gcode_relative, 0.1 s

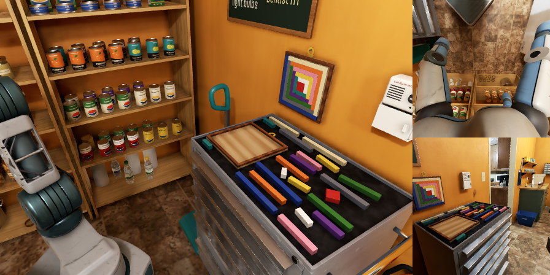R 243 435 1230, 0 0 -100, 0 100 0, 160, tips 0 -93 158, 124 0 138, 0 93 158, -124 0 138. Base. Camera -209 -375 1567, 81 24 -54, 27 -96 -2

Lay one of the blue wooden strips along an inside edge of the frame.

M100 (base) 21.3 0.0 0.0
